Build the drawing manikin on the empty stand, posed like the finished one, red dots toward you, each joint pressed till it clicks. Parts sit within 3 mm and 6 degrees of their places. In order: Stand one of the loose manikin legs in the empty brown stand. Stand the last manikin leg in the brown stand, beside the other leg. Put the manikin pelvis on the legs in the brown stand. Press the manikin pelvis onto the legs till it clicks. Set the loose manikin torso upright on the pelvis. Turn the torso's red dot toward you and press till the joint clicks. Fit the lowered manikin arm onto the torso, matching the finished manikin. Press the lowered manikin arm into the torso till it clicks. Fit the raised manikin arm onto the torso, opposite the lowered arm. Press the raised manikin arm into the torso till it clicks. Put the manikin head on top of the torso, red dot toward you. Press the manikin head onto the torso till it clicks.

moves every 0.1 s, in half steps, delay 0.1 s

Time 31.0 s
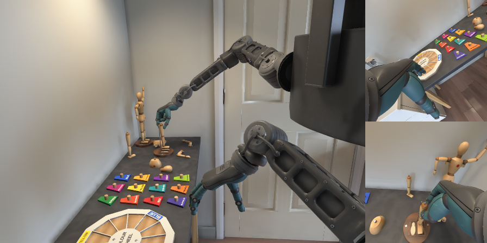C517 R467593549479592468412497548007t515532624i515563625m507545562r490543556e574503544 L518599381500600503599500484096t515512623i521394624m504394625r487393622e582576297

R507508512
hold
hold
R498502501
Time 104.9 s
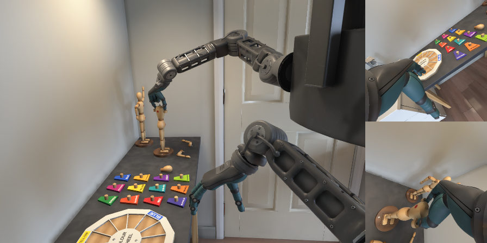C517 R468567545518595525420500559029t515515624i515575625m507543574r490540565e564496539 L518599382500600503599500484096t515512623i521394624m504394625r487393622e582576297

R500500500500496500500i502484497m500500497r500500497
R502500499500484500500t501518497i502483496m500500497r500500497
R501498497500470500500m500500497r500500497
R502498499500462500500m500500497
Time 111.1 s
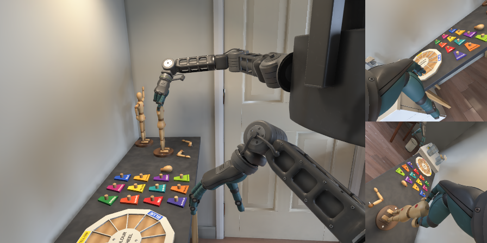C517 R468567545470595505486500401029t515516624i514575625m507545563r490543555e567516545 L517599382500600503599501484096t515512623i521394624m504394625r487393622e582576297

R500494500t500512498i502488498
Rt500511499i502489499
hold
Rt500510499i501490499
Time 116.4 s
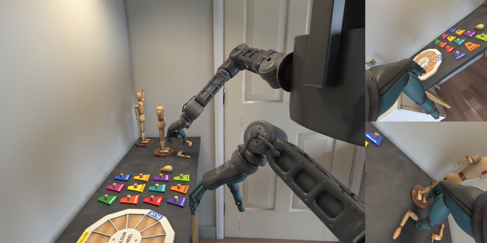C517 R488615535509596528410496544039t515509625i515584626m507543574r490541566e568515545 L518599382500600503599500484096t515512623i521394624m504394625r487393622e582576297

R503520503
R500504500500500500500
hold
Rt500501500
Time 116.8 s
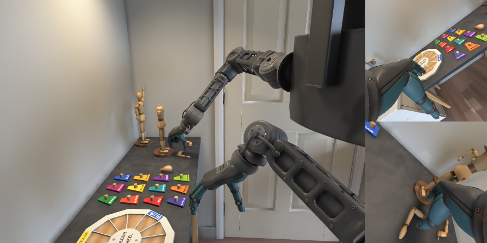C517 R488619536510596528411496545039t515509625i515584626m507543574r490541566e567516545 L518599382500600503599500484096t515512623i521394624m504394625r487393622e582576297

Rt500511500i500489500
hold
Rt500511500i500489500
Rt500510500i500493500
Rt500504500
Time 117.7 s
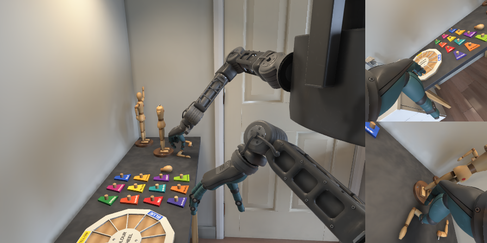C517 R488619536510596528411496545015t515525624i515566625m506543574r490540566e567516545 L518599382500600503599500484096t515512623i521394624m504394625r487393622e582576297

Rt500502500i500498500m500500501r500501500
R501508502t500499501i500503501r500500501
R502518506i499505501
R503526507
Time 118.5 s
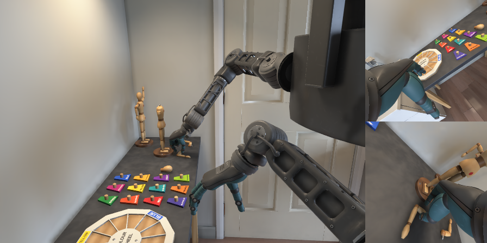C517 R489626538510596528411496545013t515527625i515566626m506543575r490540566e565518544 L518599382500600503599500484096t515512623i521394624m504394625r487393622e582576297

R503520503
R504514500
hold
Rt501500500
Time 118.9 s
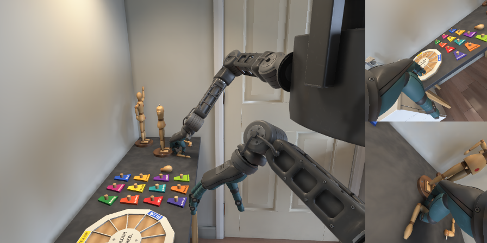C517 R489628538509596527411496545013t514527624i515566626m506543575r490540566e564519544 L517599382500600503599501484096t515512623i521394624m504394625r487393622e582576297

Rt502500500
Rt502502500i500498500
Rt501505500i500494500
hold
Ri500494500
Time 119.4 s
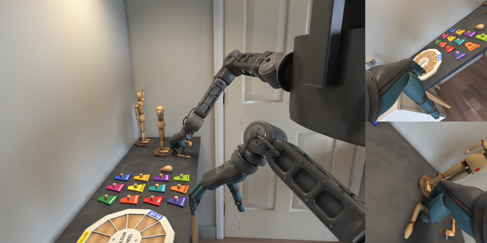C517 R489628538510596527411496545009t513528624i515562626m506543575r490540566e564519544 L517599382500600503599500484096t515512623i521394624m504394625r487393622e582576297

Rt502505500i501494500
Rt502506500i501494500
Ri501493500
Rt502508500i500497500
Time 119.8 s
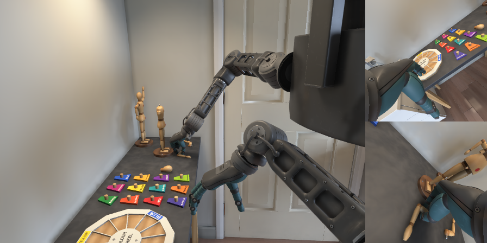C517 R489628538510596527411496545006t513528625i516557627m506543575r490540566e564519544 L517599382500600503599500484096t515512623i521394624m504394625r487393622e582576297

Rt502507498i501495498m500500499r500500499
Rt502510497i501492496m500500497r500500497
hold
Ri501494497m500500497r500500497
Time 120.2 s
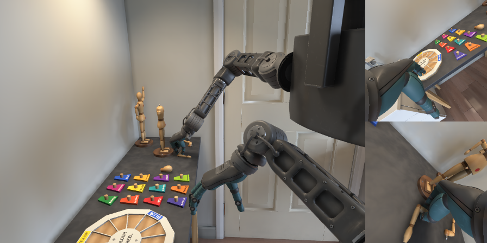C517 R489628538510596527411496545005t513528625i516555626m506543572r490540564e564519544 L517599382500600503599500484096t515512623i521394624m504394625r487393622e582576297

Rm500500497r500500497
Rm500500497
Rt503509498m500500497r500500497
hold
R503506503m500500497r500501498
R503498503
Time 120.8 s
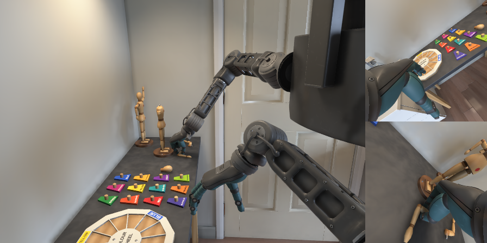C517 R489628538510596527411496545005t513529624i516555626m506544568r490540560e564519544 L517599382500600503599500484096t515512623i521394624m504394625r487393622e582576297

R501490504
R499482503m500501499r500501499
R496472501t501507499i501495499r500501500
R498464501m500500501
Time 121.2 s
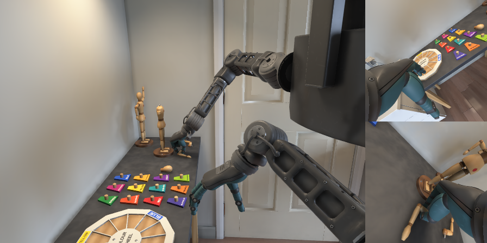C517 R489625539510596528411496545005t515529624i516555626m506544566r490541558e566517544 L518599382500600503599500484096t515512623i521394624m504394625r487393622e582576297

R498468501t500506499r500500501
R500484500i501494498r500500501
R500496500
hold
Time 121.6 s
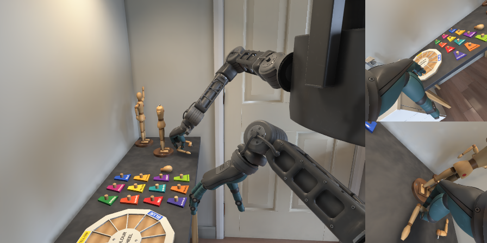C517 R489620539509596528411496545005t514530625i516556626m506544567r490542559e567515545 L518599382500600503599500484096t515512623i521394624m504394625r487393622e582576297

hold
R502488495501500504500
R505468490503498507500
R510454481506496517500
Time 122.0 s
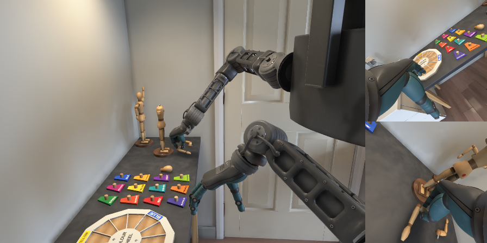C517 R490619538508596528411494545005t514529625i516555626m506544567r490542560e569514545 L518599382500600503599500484096t515512623i521394624m504394625r487393622e582576297

R514454475510492526500
R514454469510490533500
R510452469510490537500e530490501
R502448471510490537500
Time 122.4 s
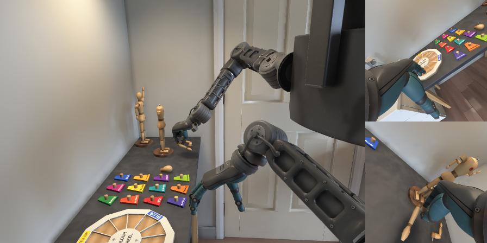C517 R491609533488593535411474538005t514529625i516555626m506544567r490542560e575509545 L518599382500600503599500484096t515512623i521394624m504394625r487393622e582576297

R499446475512490536500
R494444479512488536500
R491444482512488536500
R488444485512490536500
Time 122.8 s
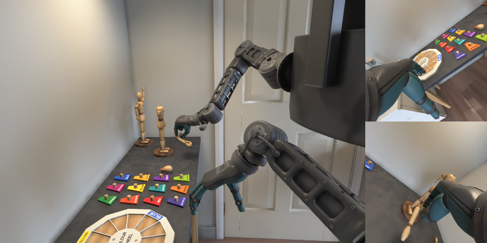C517 R490597528462583540419449529005t514529625i516555626m506544567r490542560e579508545 L518599382500600503599500484096t515512623i521394624m504394625r487393622e582576297

R484444487512490536500
R481444490512490536500
R480444493512490536500
R477446496512490536500
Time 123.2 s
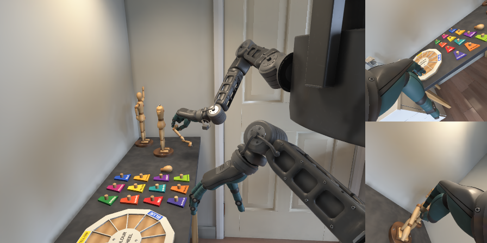C517 R486585526440567543433428518005t514529625i516555626m506544567r490542560e579508545 L518599382500600503599500484096t515512623i521394624m504394625r487393622e582576297

R475448497512488536500
R474450499512488536500
R471452502510490537500
R469456508510490537500
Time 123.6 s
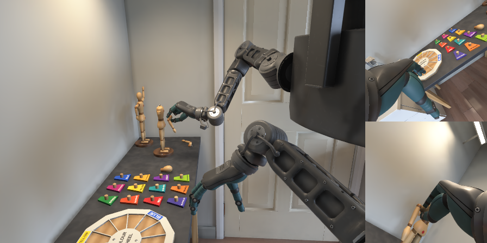C517 R480573525422545542453412506005t514529625i516555626m506544567r490542560e577510545 L518599382500600503599500484096t515512623i521394624m504394625r487393622e582577297

R466458511512490536500
R464464513512490536500
R461470517512490536500
R466486517509492531500
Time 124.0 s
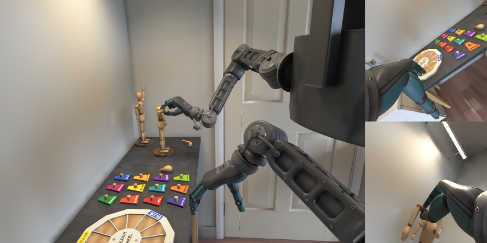C517 R472564528410520539477403496005t514529625i516555626m506544567r490542560e572515545 L518599382500600503599500484096t515512623i521394624m504394625r487393622e582577297

R474506516508494521500
R486516509504498511500
R495512504
hold
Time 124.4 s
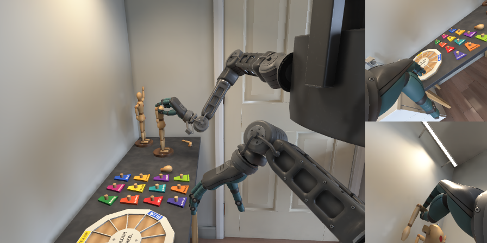C517 R468564530407506536490401491005t514529625i516555626m506544567r490542560e566520545 L518599382500600503599500484096t515512623i521394624m504394625r487393622e582577297

hold
hold
hold
R499504503497506497500
R499508503494512496500t499506498m500500501r500500501
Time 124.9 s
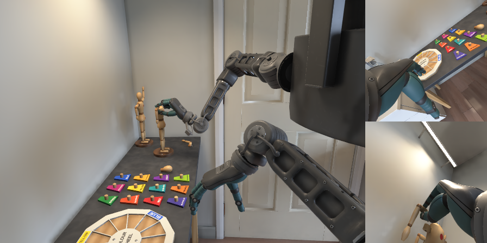C517 R468564530407506537490401491005t514529625i516555626m506544567r490542560e566520545 L518599382500600503599500484096t515512623i521394624m504394625r487393622e582577297

hold
hold
hold
R500502500493502503500
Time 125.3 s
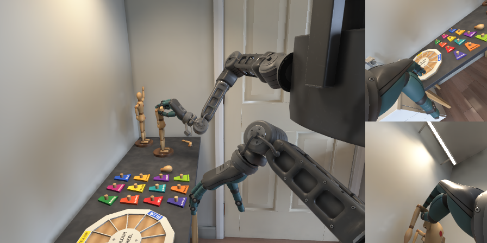C517 R468565531409509541488401494005t512529624i516555626m506544568r490542560e565520544 L518599382500600503599500484096t515512623i521394624m504394625r487393622e582577297

R500504500488502507500
R500504500489502506500t502506499
R500506500
hold
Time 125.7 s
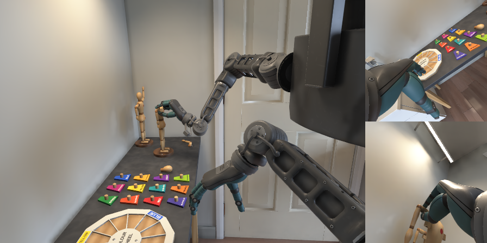C517 R468566531410508542491400501005t513529624i516555626m506544568r490542561e564522544 L518599382500600503599500484096t515512623i521394624m504394625r487393622e582576297

R500504500
hold
hold
hold
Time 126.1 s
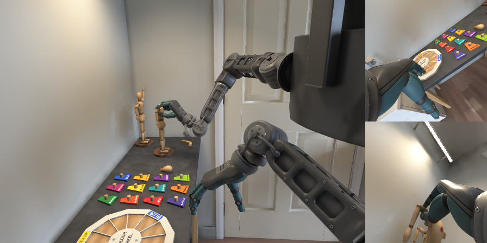C517 R468566531410508542491400500005t513529624i516555626m506544568r490542561e563522544 L518599382500600503599500484096t515512623i521394624m504394625r487393622e582577297

R500504500502500499500
R500506500
R501506502501502497500
R500504500
R500504500
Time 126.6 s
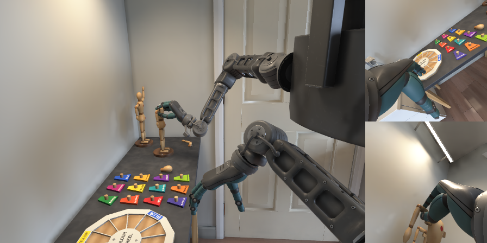C517 R468567531410509543490401500005t513529624i517555626m506544568r490542561e563522544 L518599382500600503599500484096t515512623i521394624m504394625r487393622e582576297

R500504500
hold
hold
hold
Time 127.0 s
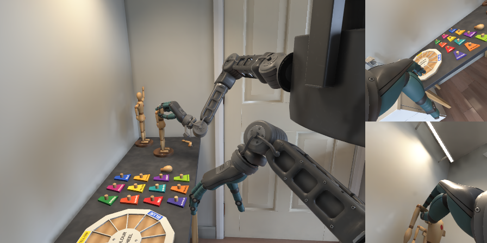C517 R468568531410509543490401500005t513529624i517555626m506544568r490542561e563523544 L518599382500600503599500484096t515512623i521394624m504394625r487393622e582576297

Rt501503499i500498499
Rt500499500i500499500
Rt500498500i500502500
Rt500496500i500504500
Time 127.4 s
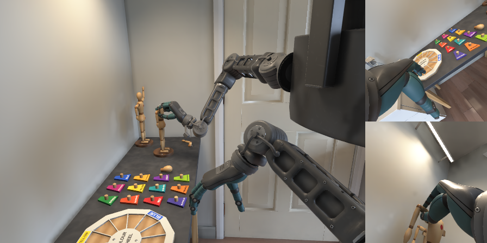C517 R468568531410509543490401500007t513528624i516556626m506544568r490542561e563523544 L518599382500600503599500484096t515512623i521394624m504394625r487393622e582577297

Rt501490500i499515499m500500502r500499501
Rt501486500i499520499m500499503r500499503
Rt502492500i499515500m500499504r500499504
Rt501498500m500499503r500499504
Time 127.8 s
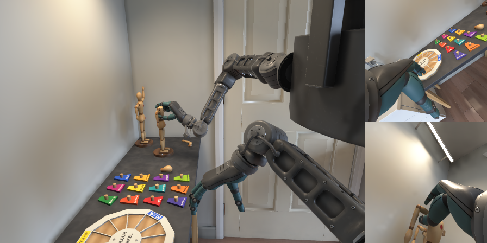C517 R468568531410509543490401500027t514516625i515574625m506543571r490541563e563523544 L518599382500600503599500484096t515512623i521394624m504394625r487393622e582577297

Rt501502500m500500503
Rm500501502
R500504504501500502500
R500510513500500506500
R503512520499500509500
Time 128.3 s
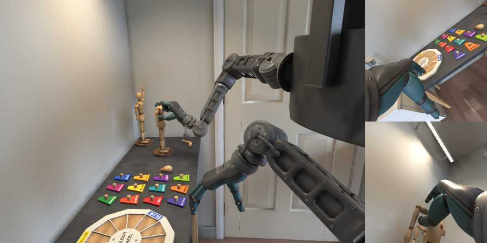C517 R468569532410508543491400499026t515518625i515576626m506544574r490540566e562524544 L518599382500600503599500484096t515512623i521394624m504394625r487393622e582577297

R504510522500500511500
R503506520500500511500
R501504521499500509500
R503502518498500507500
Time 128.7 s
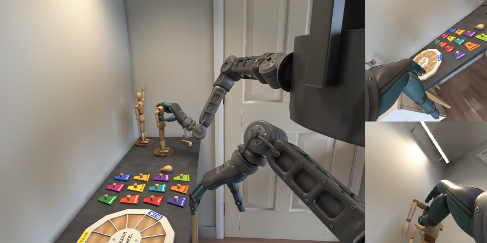C517 R468570536409501542498400499027t515518625i515576626m506544574r490540566e560526543 L518599382500600503599500484096t515512623i521394624m504394625r487393622e582577297

hold
hold
hold
Rt500505500i500494500
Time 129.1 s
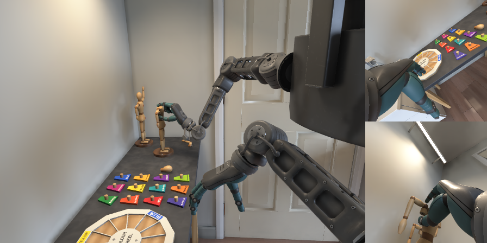C517 R469570538409499542501400500027t515518625i515576626m506544574r490540566e560526543 L518599382500600503599500484096t515512623i521394624m504394625r487393622e582577297

hold
Rt500505500i500494500
Rt500505500i500494500
Rt500504500i500494500
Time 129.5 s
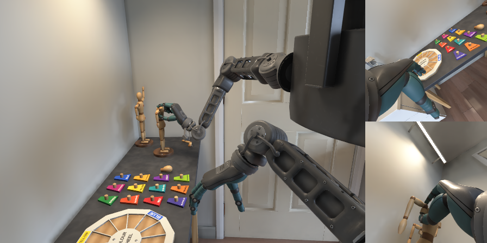C517 R469570538409499542501400500017t515524625i515569626m506544574r490540566e560526543 L518599382500600503599500484096t515512623i521394624m504394625r487393622e582577297

Rt500504500i500493500
Rt500505500i500499499
Rt500505499i500493498
Rt501519494i503478493m500500498r500501498
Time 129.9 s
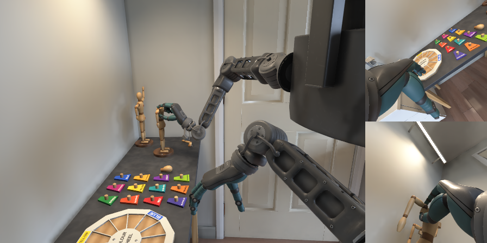C517 R469570538409499542501400500014t515527625i515567626m506544574r490540566e560526543 L518599382500600503599500484096t515512623i521394624m504394625r487393622e582577297

Rt504535485i507463483m500500497r500500497
Rt506545476i510455473m500500497r500500497
Rm500500497r500500497
Rt506545476i510456474m500500497r500500497
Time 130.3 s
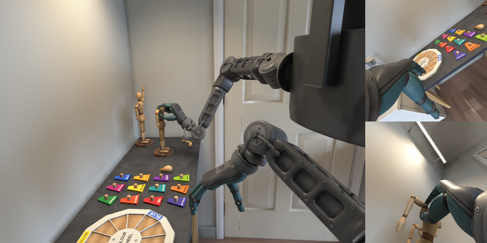C517 R468570538409499543501400500010t515529624i515564625m506544571r490540562e560526543 L517599382500600503599500484096t515512623i521394624m504394625r487393622e582577297

Rm500500497
Rt506543477m500500497r500501497
Rm500500497
hold
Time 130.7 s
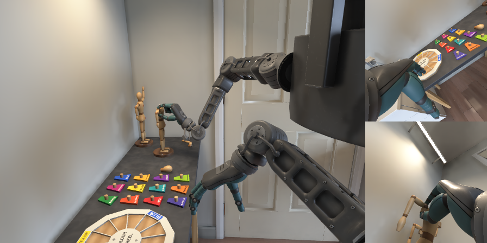C517 R468570538410499543501400500010t516530624i515565625m507544566r490541558e560526543 L518599382500600503599500484096t515512623i521394624m504394625r487393622e582577297

Rt505543476m500500497r500501498
hold
hold
Rt502524491i504475490
Rt500499500i500499500m500500501r500499501
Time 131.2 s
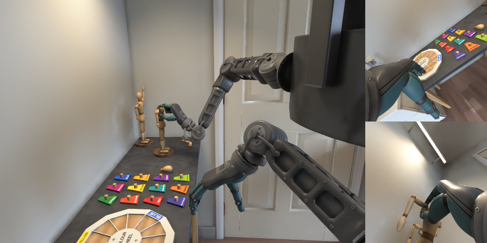C517 R468570538409499543501400500009t515530624i515565625m507544564r490542557e560526543 L518599382500600503599500484096t515512623i521394624m504394625r487393622e582576297

Rt500498500i500502500
Rt500497500i500504500r500500501
R500500500t500490500i500510500m500500502r500500502
Rt500490500i500510500m500499505r500499505
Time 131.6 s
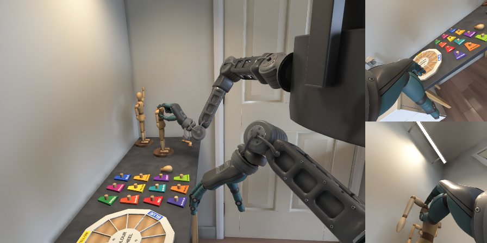C517 R469570538409499542501400500015t515525624i515568625m507544565r490541558e560526543 L518599382500600503599500484096t515512623i521394624m504394625r487393622e582576297

Rt500493500i500505500m500500506r500499506
Rt500499500m500500506r500499505
Rm500500505r500500504
Rt500502500i500499500
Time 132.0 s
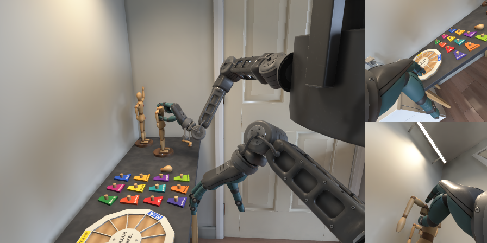C517 R468570538409499542501400500026t515518624i515575625m507544572r490540564e560526543 L518599382500600503599500484096t515512623i521394624m504394625r487393622e582577297

hold
hold
R522500492t500499500i500501500
R545502483499502498500t500499500
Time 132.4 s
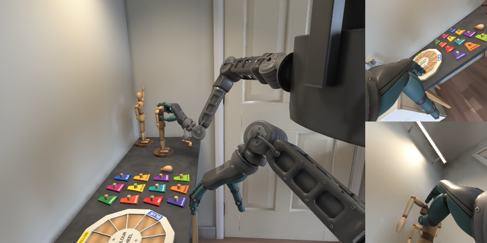C517 R470570537409499542501400500025t515519624i515575625m507543574r490540566e560526543 L517599382500600503599500484096t515512623i521394624m504394625r487393622e582577297

R551512489499500485500
R542520503495500470500
R535524519492498462500
R533530524491498460500
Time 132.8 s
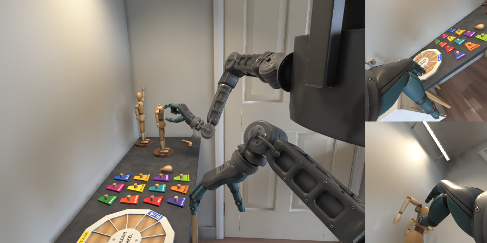C517 R479574537411516542483401503026t515518624i515576625m507543574r490540566e567518545 L518599382500600503599500484096t515512623i521394624m504394625r487393622e582576297

R531534527493498460500e551456504
R530536529493498460500
R529538532493498460500
R527540532493498458500
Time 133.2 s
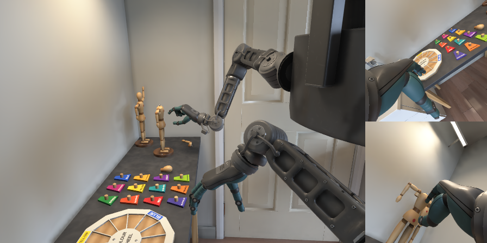C517 R485583543419543540457410508026t515518624i515576625m507543574r490540566e577509545 L518599382500600503599500484096t515512623i521394624m504394625r487393622e582576297

R528540534493498460500
R528540534491498460500
R526542535491500460500
R524542536493500460500
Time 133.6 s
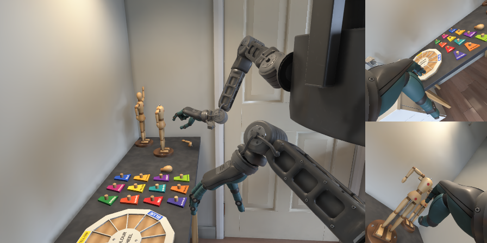C517 R491592550434566536433427513026t515518624i515576625m507543574r490540566e582502544 L518599382500600503599500484096t515512623i521394624m504394625r487393622e582576297

R524542536493498460500
R524542536493498458500
R522542536493500458500
R522542535493498460500
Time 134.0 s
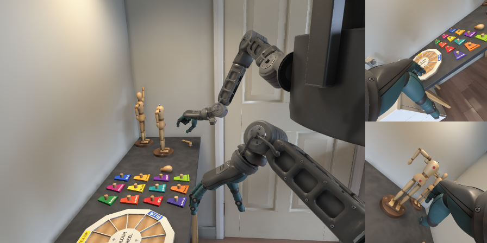C517 R497601557456584531415450515026t515518624i515576625m507543574r490540566e583496542 L518599382500600503599500484096t515512623i521394624m504394625r487393622e582576297

R520540535493498460500
R521542533493498460500
R518540532493500460500
R517540528491500460500
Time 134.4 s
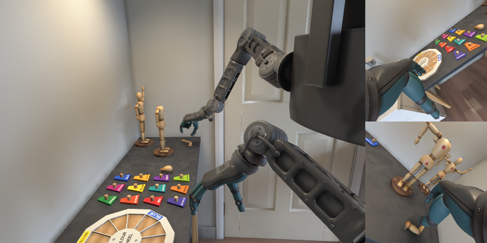C517 R502610563481595526404476516026t515518624i515576625m507543574r490540566e579494541 L518599382500600503599500484096t515512623i521394624m504394625r487393622e582576297

R511540524492500469500
R506538517497500480500
R504526509498500490500
hold
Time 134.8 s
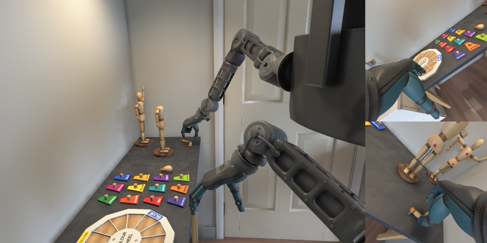C517 R504618567496597522402492517026t515518624i515576625m507543574r490540566e573496541 L518599382500600503599500484096t515512623i521394624m504394625r487393622e582576297

hold
hold
Rt500505500i500495500
hold
Ri500495500
